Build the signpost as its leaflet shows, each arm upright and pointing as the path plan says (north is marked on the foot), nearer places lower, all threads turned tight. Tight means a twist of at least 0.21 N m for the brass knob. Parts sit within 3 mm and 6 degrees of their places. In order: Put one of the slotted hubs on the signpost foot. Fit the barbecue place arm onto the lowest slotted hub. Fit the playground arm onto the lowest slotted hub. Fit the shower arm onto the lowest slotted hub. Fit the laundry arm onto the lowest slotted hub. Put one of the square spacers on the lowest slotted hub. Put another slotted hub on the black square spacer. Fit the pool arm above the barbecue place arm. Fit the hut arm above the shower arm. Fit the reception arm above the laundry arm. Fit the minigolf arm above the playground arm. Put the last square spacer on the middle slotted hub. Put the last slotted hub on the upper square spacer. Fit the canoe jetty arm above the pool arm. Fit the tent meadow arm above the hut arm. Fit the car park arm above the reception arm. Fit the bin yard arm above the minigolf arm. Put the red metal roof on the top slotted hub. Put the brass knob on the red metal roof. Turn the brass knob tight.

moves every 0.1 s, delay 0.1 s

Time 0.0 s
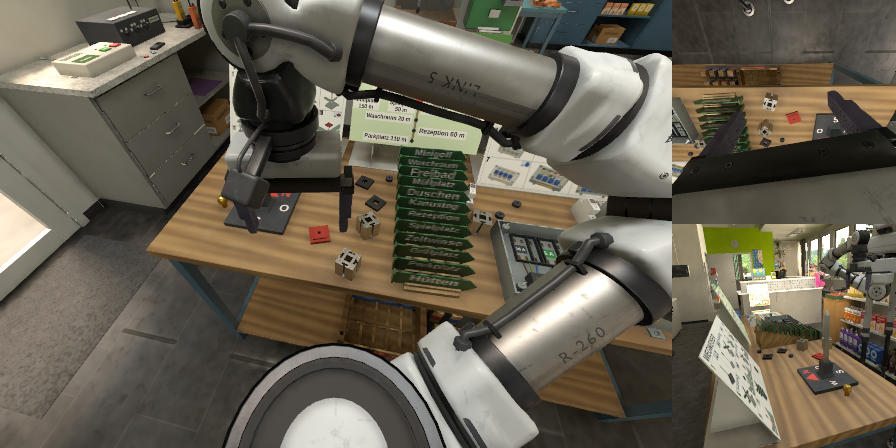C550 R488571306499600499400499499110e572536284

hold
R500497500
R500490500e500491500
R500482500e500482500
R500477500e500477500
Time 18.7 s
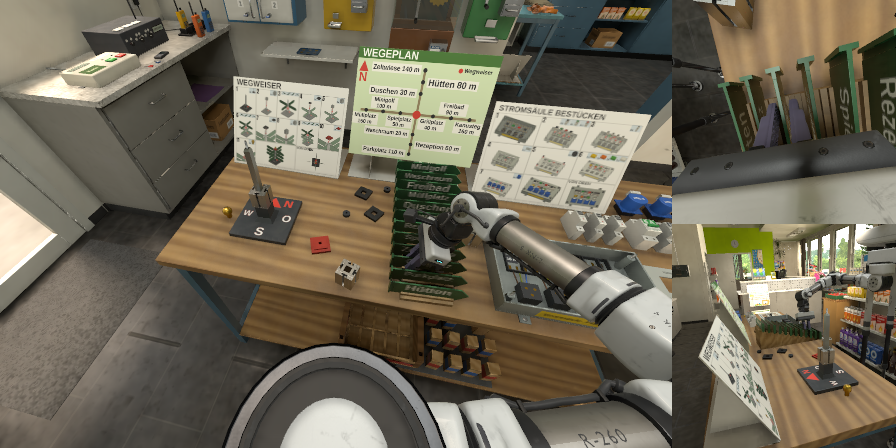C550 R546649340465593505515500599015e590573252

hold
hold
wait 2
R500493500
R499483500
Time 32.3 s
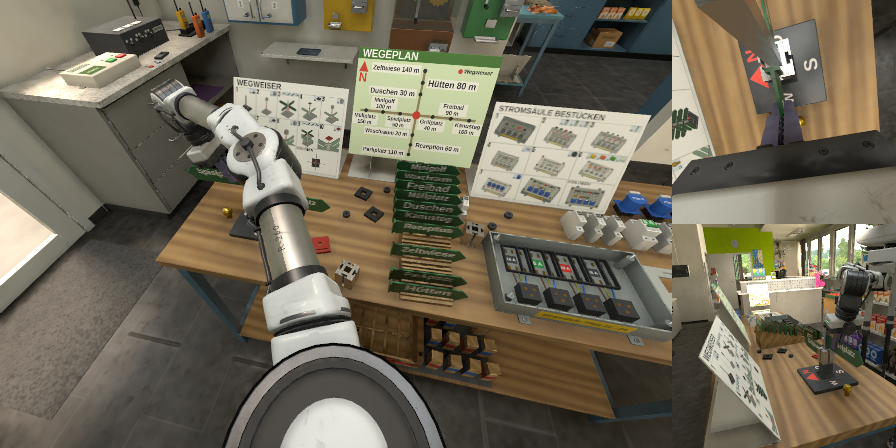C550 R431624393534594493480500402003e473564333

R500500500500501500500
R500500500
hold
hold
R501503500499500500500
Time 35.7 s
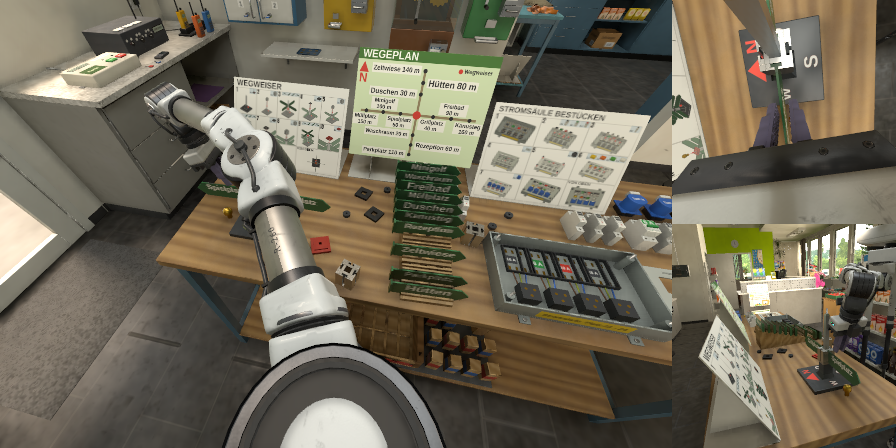C550 R428624392535594497493499400015e474562333

R518482477500467500500
R520483478500466500500
R524485480499466500500
R528488482499466500500e555488494
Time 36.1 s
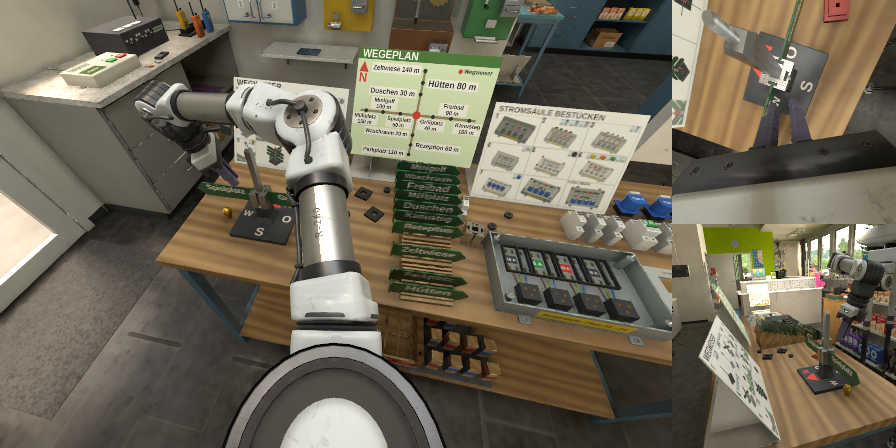C550 R436617383532594513538500408015e496549333

R533490485499467500500e559499494
R537491488499467500500e561502490
R541492490499468499500e562508487
R544494491499469499500e562511483
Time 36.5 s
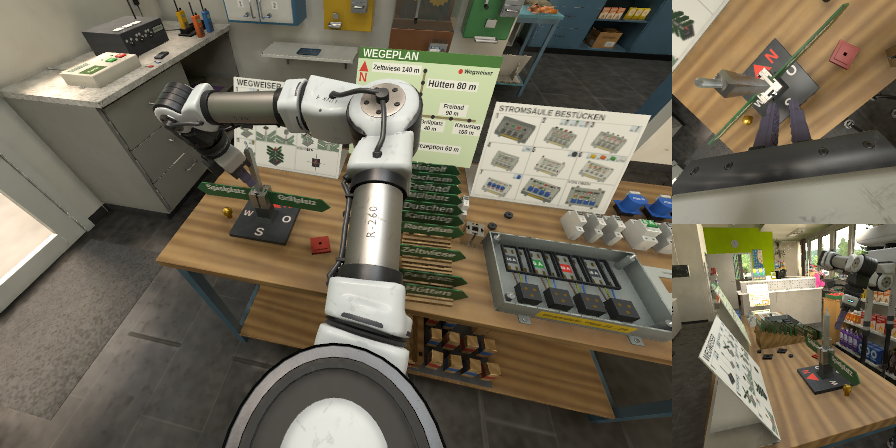C550 R449612376521594526577500436015e520546330

R547496493499471499500e561509477
R548497494499471499500
R549498495499472500500
R550499497499472500500
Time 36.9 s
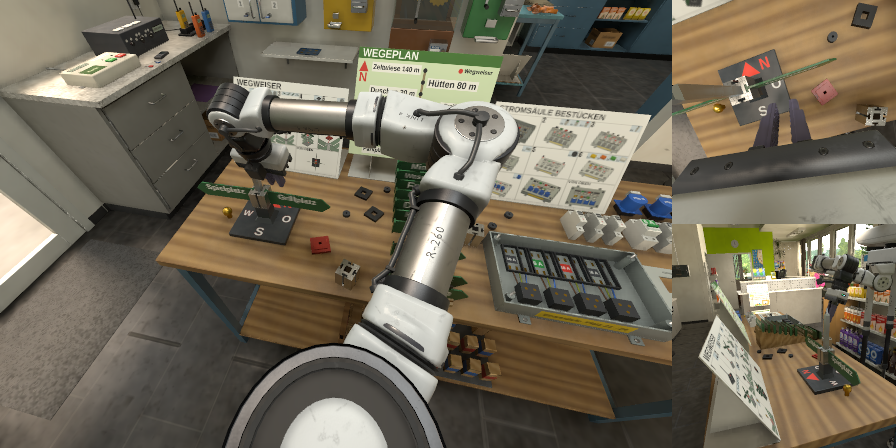C550 R467609373509594532597500475015e546549320

R551500498499472499500
R551502499499472499500
R551503500499472500500e539514459
R551505500499472500500
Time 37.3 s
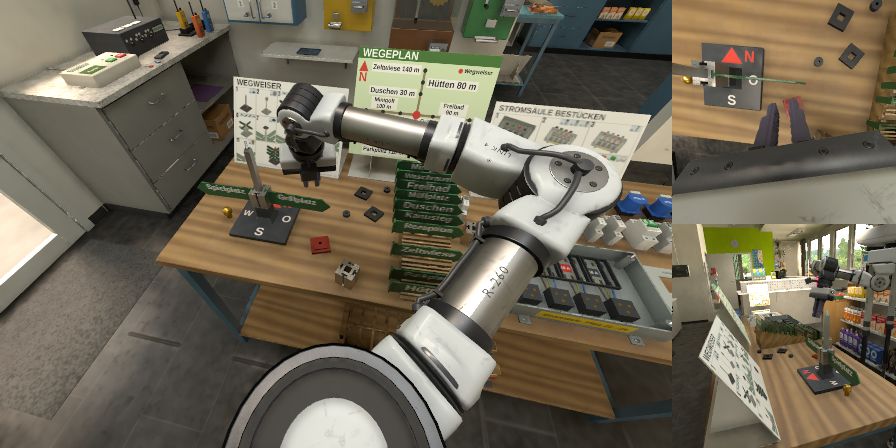C550 R488609372495594533599500516015e567555304

R550506502500471500500
R550507503500471500500
R550509505500472500500
R550510506499472499500
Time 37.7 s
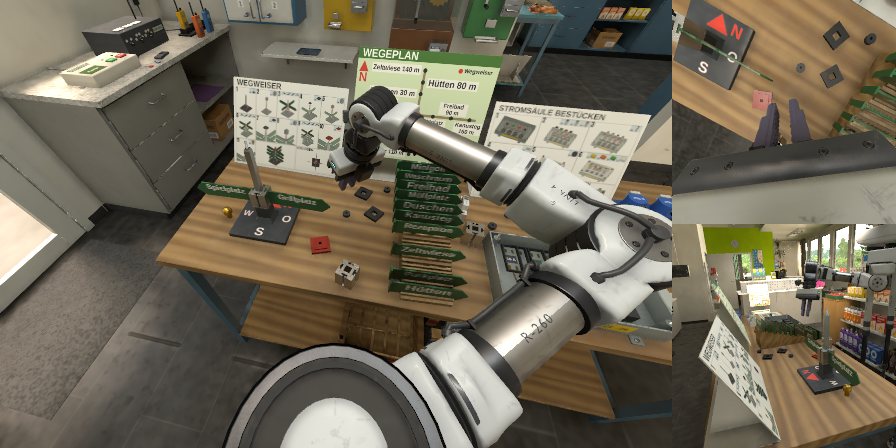C550 R509611373482594528584500554015e579564289

R549512507499472499500
R549514508500472500500
R549515509500472500500
R549516509500472500500
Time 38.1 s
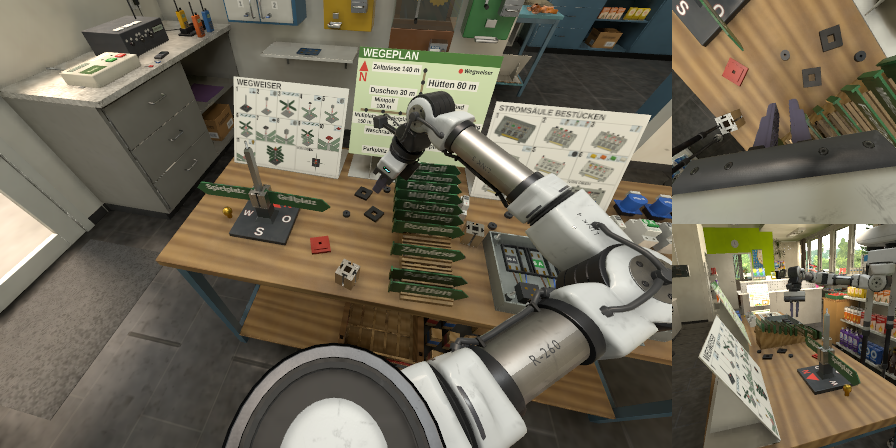C550 R527615375473594520561500579015e583573283

R545517508500474500500
R539517507500478500500
R527515505500484499500
R516512503500491499500
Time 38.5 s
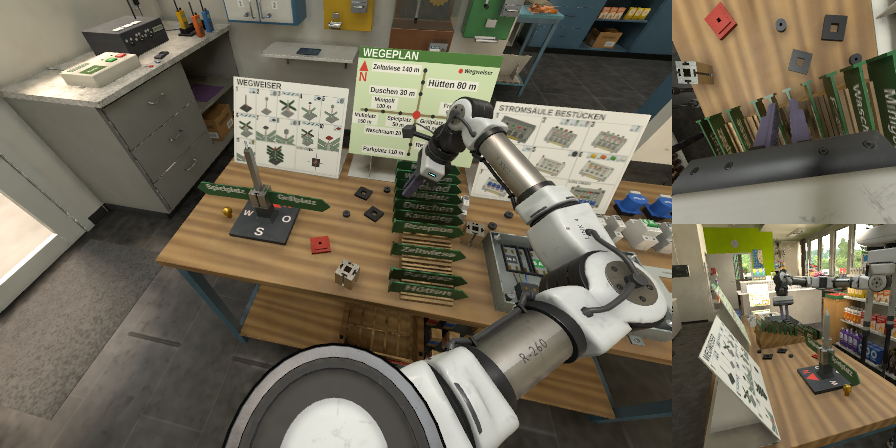C550 R549622379466594508524501597015e582578286

R506507501500496499500
hold
R500500500
hold
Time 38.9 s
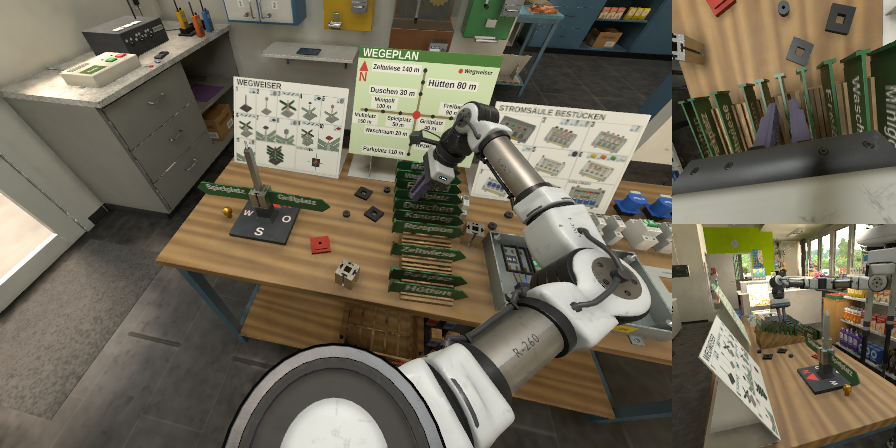C550 R553626380466594505515500599015e581580288

hold
R501504500500500501500
R501509500500500502500
R501517500
R500523501
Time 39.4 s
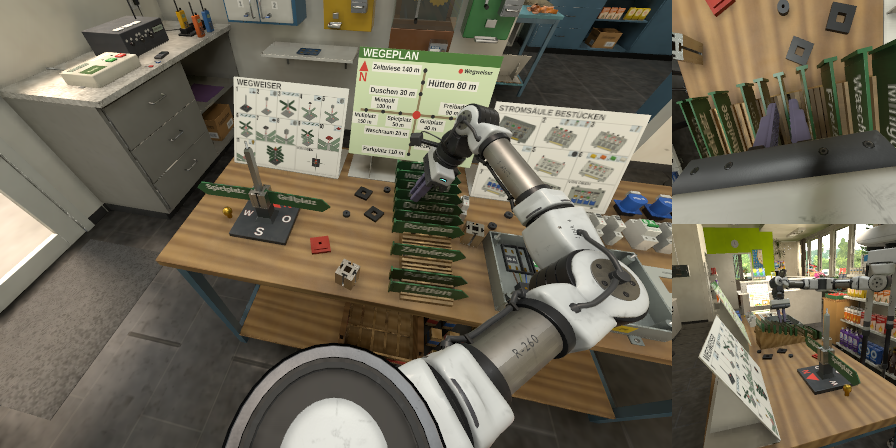C550 R553627380465594505515500599015e581581288

R500526500
R500523500500500500485
R500514500
R500506500
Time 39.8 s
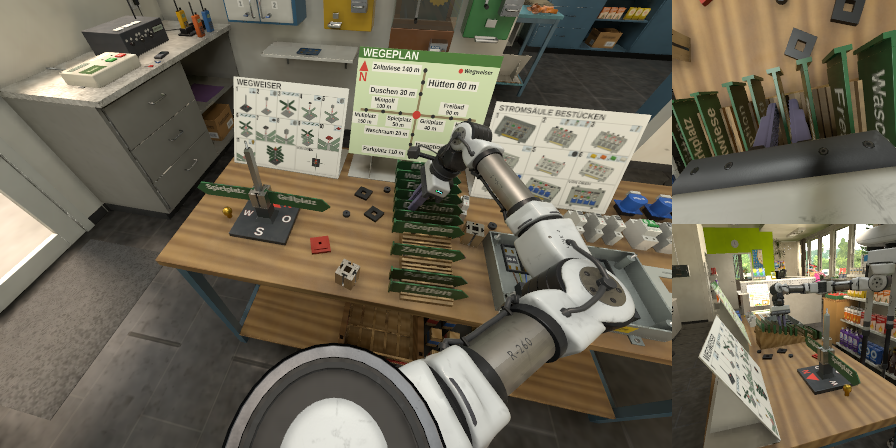C550 R553637380465593505515501599015e580586287

hold
R500501500
hold
hold
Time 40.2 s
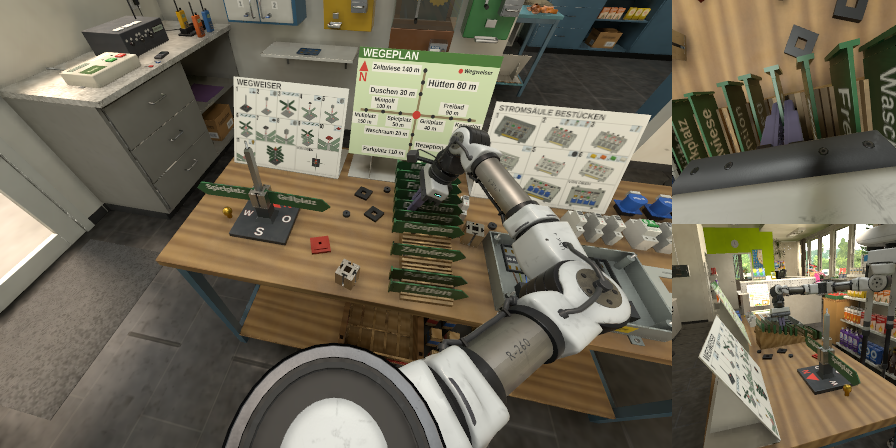C550 R553639380465593505515501599003e580586287

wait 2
R500493500
R500483500
R499465499501499500500
R497451496500498500500
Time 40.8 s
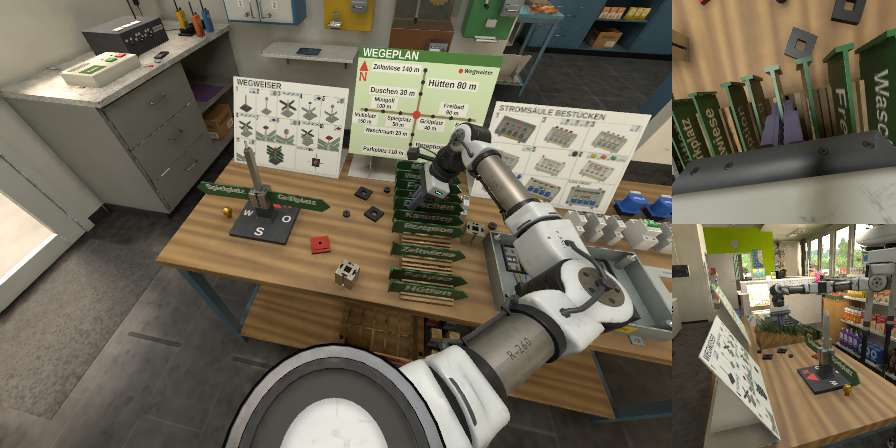C550 R553636380465593505515501599003e581585287

R492442491500496500500
R486442485500492500500
R479450477500487499500
R471462470499483499500
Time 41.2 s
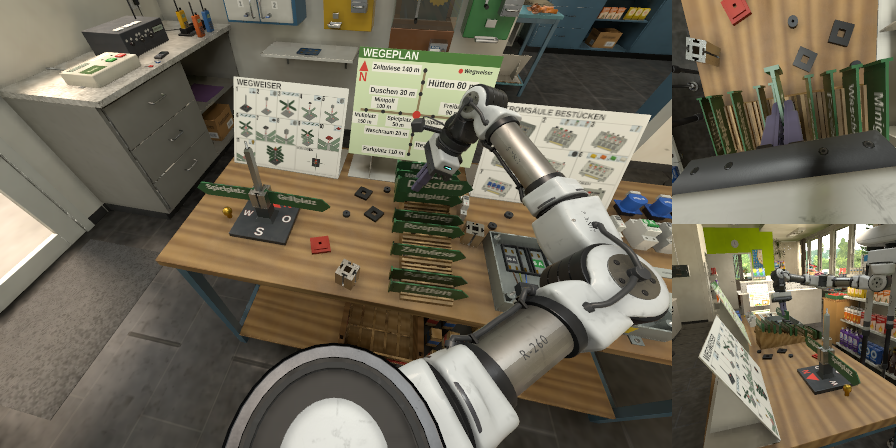C550 R550614376465594504509500600003e581574286

R463477467499478499500
R457489469499475498500
R450499480500474498500
R446505494500475498500e486494526
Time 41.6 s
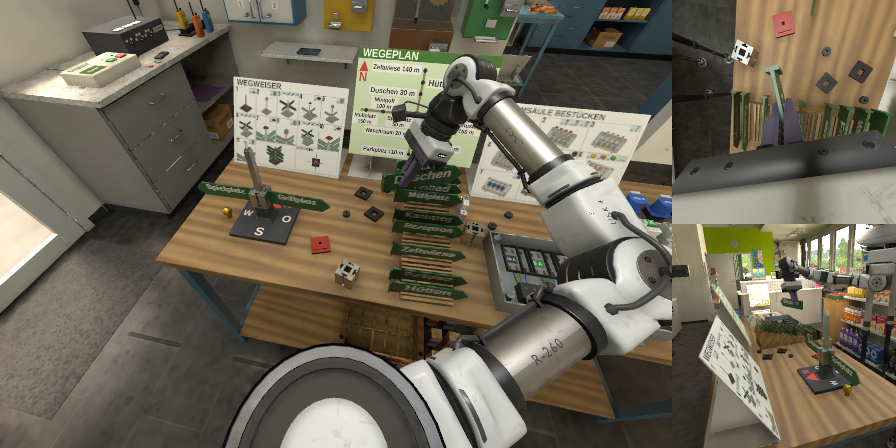C550 R536602364468594493480500598003e582569285

R444511509501476498500e478488536
R445514519501478498500e471490543
R446516525501480498500
R448516527501482499500
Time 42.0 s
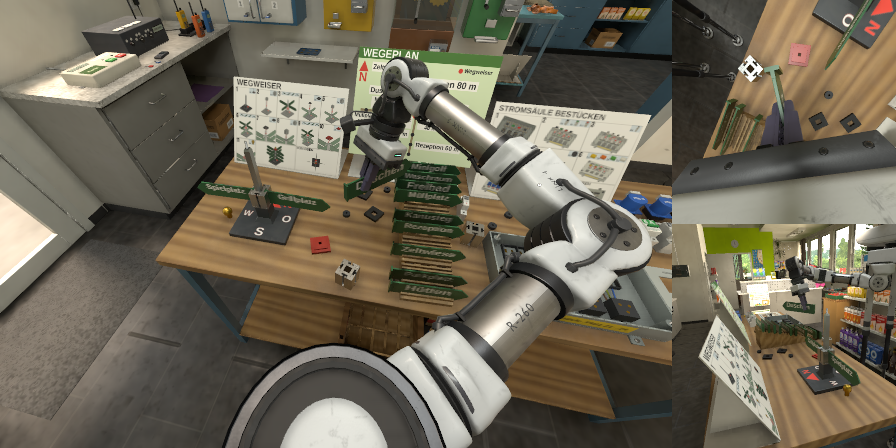C550 R513606365475595484447500585003e573565299

R451516527500487501500
R456515525499493503500
R468511518498500504500
R481507511498504504500
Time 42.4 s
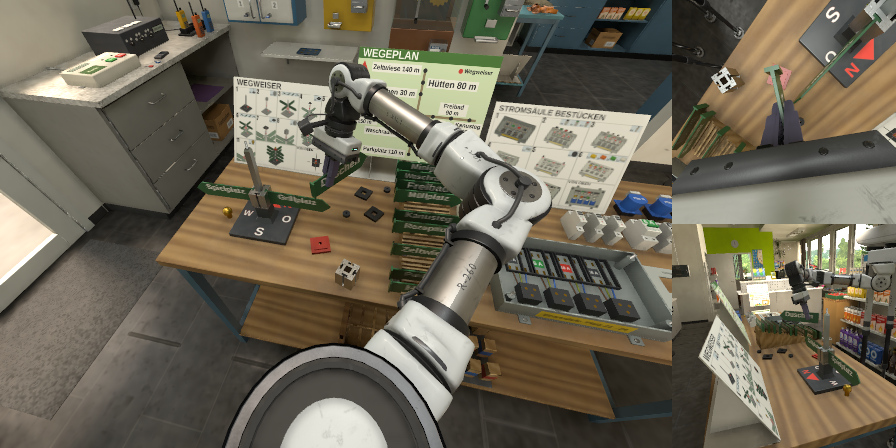C550 R493613376478595479432500573003e558568316

R493503505499504503500
hold
hold
B501501499
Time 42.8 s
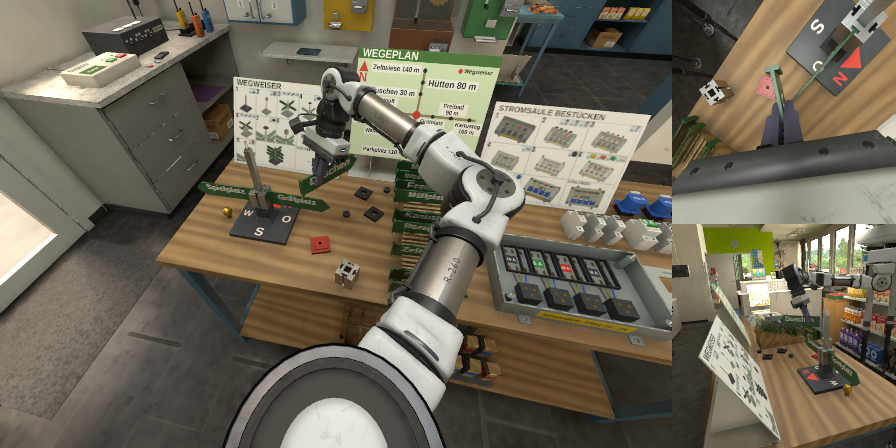C550 R488614379473594478435499576003e554570319

B504506491
B510514476
B517523460
B522530449
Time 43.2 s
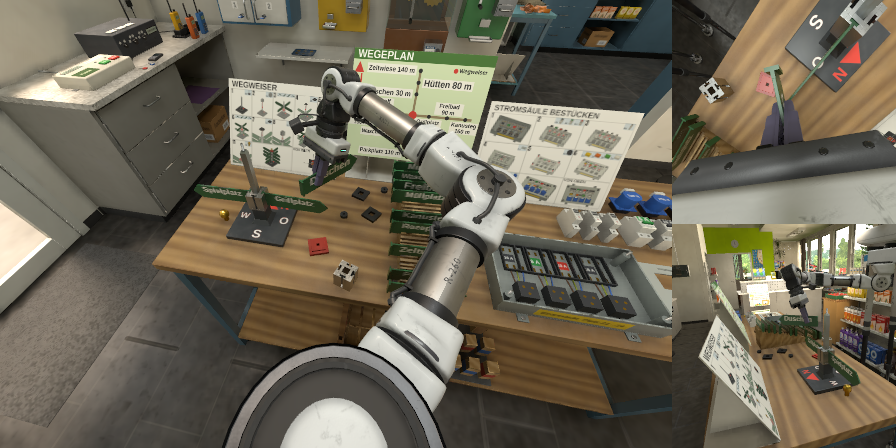C550 R488614379473594478435499576003e554571319

B524532447
B522529452
B516522463
B508512479
